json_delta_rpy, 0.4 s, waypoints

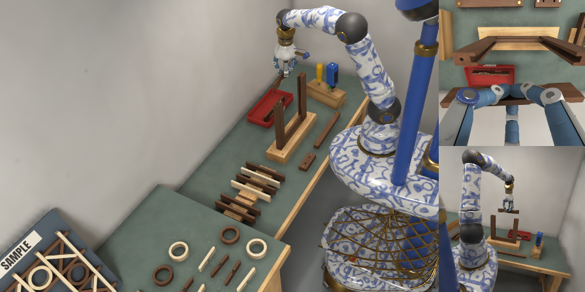R 493 -81 349, 7 -1 -100, 51 86 3, 6, tips 0 -10 144, 7 1 143, -14 8 147. Base. Camera -239 1207 1395, 49 -53 -69, -82 -55 -15

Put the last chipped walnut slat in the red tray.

{"arm": {"position": {"x": 73.0, "y": -47.7, "z": -13.5}, "rotation": {"roll": 0.0, "pitch": -0.2, "yaw": -0.2}, "grip": 0.00, "thumb": {"thumb_x": 0.0, "thumb_y": 4.0, "thumb_z": -2.0}, "index": {"index_x": -4.2, "index_y": 0.3, "index_z": -1.7}, "middle": {"middle_x": 9.9, "middle_y": -6.3, "middle_z": -5.1}}, "base": {"forward": 0.0, "left": 0.1, "turn_left": 0.0}}
